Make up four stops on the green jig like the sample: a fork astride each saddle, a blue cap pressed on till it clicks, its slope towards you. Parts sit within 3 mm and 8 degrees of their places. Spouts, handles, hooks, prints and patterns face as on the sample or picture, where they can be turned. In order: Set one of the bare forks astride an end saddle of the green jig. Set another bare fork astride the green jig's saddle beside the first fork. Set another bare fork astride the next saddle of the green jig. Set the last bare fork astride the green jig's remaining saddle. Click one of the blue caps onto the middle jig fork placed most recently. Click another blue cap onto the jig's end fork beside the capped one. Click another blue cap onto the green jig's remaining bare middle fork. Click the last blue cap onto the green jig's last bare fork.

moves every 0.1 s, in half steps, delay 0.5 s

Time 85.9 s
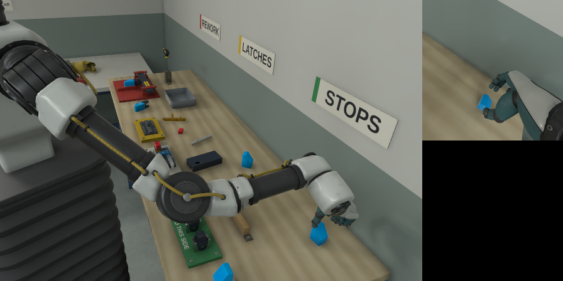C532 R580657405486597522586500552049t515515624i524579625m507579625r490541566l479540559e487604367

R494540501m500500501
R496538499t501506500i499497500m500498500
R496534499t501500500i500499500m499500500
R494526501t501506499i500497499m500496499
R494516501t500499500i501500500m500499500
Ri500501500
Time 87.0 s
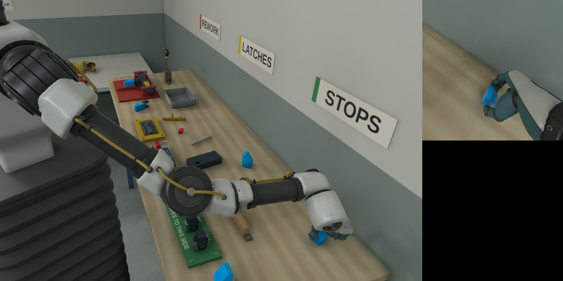C532 R580670405486597522586501552042t515519624i524576625m506576625r490541566l479540559e488605374

Rt500504499i499499499m500499499
Rt501515496i499495498m499495497r500500498l500500498
Rt502526491i498490496m499491495r500500497
Rt502526491i498488497m499488495r500500497l501500497
Rt502527491i498485496m500486495r500500497
Rr500500497l501501498
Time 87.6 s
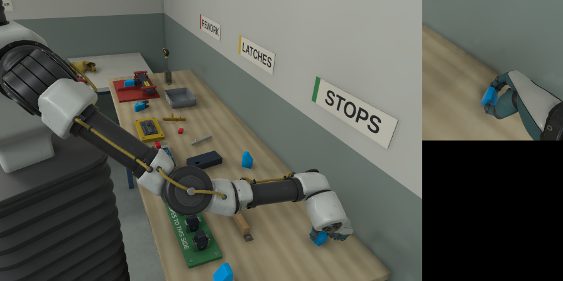C532 R580670405486597522586500552028t515524625i524567626m507567626r490541566l479540559e488605374

Rr500500497l500500498
Rl500500498
R496494499r500501497l500500498
R493484500501502498500
R487472498501506498500r500501497l500501498
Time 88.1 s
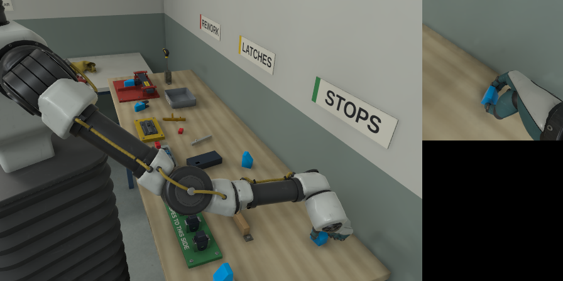C532 R580670405486597522586500552025t515527624i523567625m506567625r490541562l479540556e488605374

R475458494498516499500
R464450491498524499500
R454444491500528500500r500501499l500501499
R446438490502534501500
R440432490502540501500
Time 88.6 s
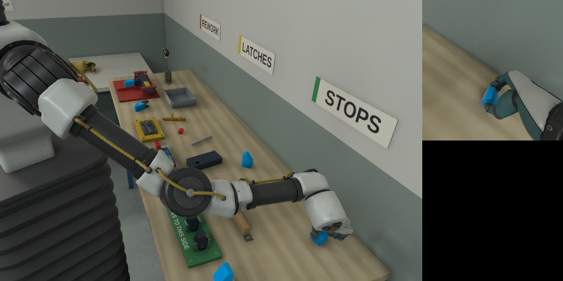C532 R579668405487597523586500550025t515527624i523567625m507567625r490541558l479540553e486606371

R448428494502534501500
R464426498502522501500
R482444501502510501500
hold
hold
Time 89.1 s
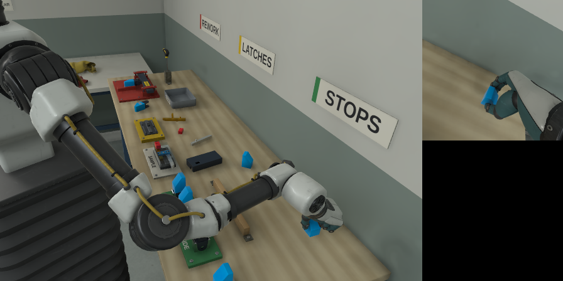C532 R568654402494597524597500524025t515527624i523567625m507567625r490542556l478542551e475607349

hold
hold
hold
hold
B501505496
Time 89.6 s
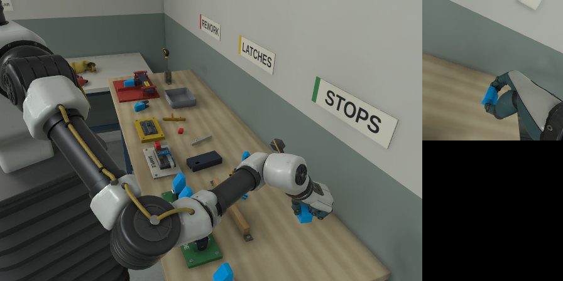C532 R564646402496597525598500518025t515527624i523567625m507567625r490542556l478542551e475598339

B505517488
B509531479
B513543470
B516553463
B518559459
B519561457
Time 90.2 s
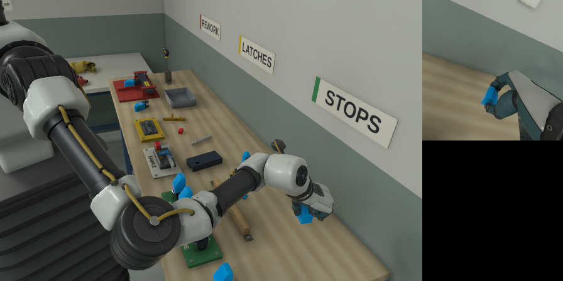C532 R563647401496596526599500515025t515527624i523567625m507567625r490542556l478542551e473598340

B519559458
B517554462
B514546468
B510534475
B506520485
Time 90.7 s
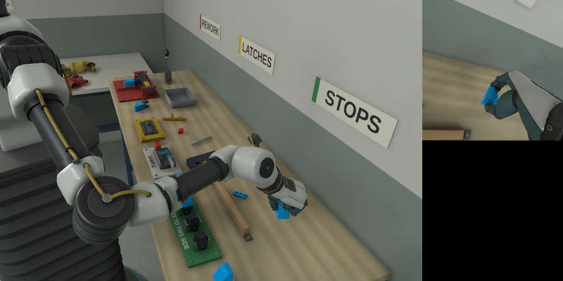C532 R545645406500597526600500502025t515527624i523567625m507567625r490542556l478542551e450598356

hold
hold
hold
hold
hold
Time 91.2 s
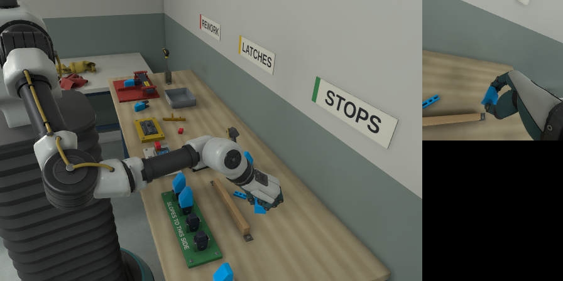C532 R535646410502597526600500492025t515527624i523567625m507567625r490542556l478542551e433598370

hold
hold
hold
hold
hold
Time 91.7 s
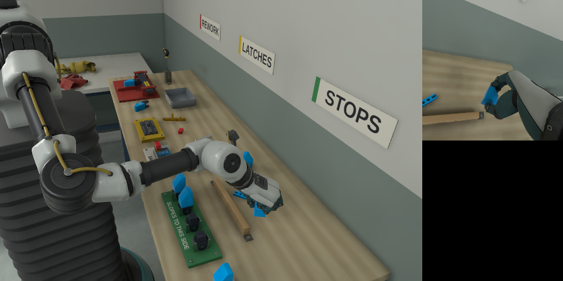C532 R536646408502597526600500493025t515527624i523567625m507567625r490542556l478542551e433598370

R499496502
R498496503
R490496503497504500500
R480496503493512500500
R458498503489528502500
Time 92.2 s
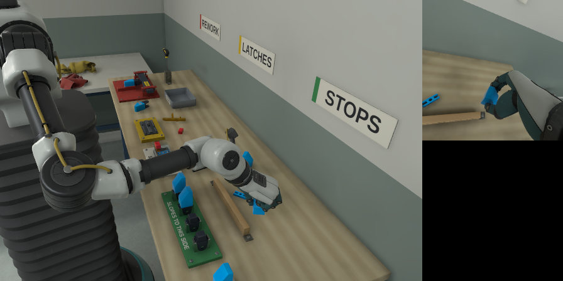C532 R535646409502597526600500492025t515527624i523567625m507567625r490542556l478542551e433598370

R431498506490546503500t503527490i499486496
R408500507493562502500
R395502507496572502500
R388508507500578500500
R385514507502580497500
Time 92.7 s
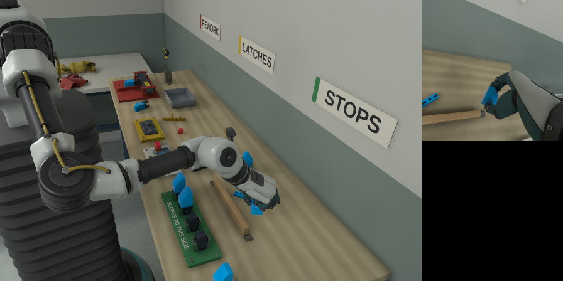C532 R530646409504598521598500481025t515527624i523567625m507567625r490542556l478542551e431598369

R386520505505578494500
R391522506508576493500
R409520505506562495500
R438514506501542498500
R466508505499522502500
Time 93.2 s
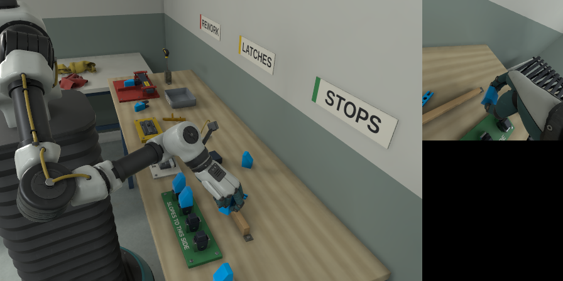C532 R509647410514598515575500433025t515527624i524567625m507567625r490542556l478542551e419607370

R488502506499510502500
R498500503
hold
hold
hold
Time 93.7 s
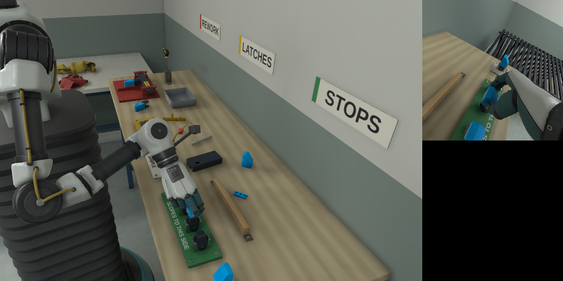C532 R490651411524596510539500408025t515527624i524567625m507567625r490542556l478542551e403626387

hold
R501498506t504527491
hold
R502500504
hold
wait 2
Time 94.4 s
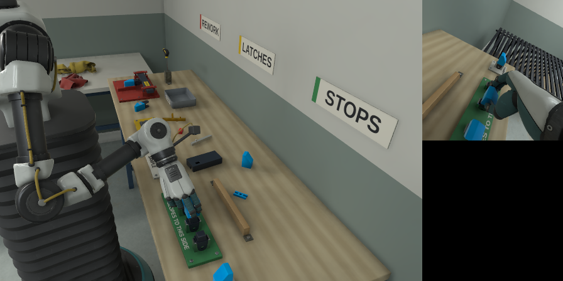C532 R490652411524597509537500407025t515527624i524567625m507567625r490542556l478542551e403627389

R499500504498500496500
R498504506496500492500
R498512506496500492500
R499516504
R500520503
R500522503
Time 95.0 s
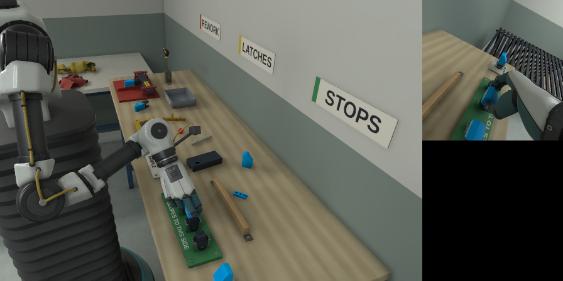C532 R490652411525596509537499407025t516527624i524567625m507567625r490542556l478542551e403627390

R500518503
R500510503
R500504503
hold
hold
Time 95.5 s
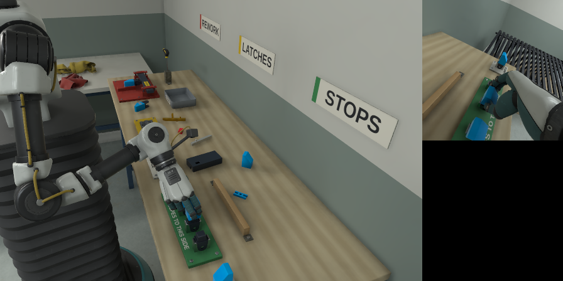C532 R490656411528596508537496407025t516527624i524567625m507567625r490542556l478542551e399630393

hold
R500512503t505538482i497480493m498480491
R502524504t505543479i496477492m498478490
R502532504t505544478i496475491m499476490
R502534504t505544478
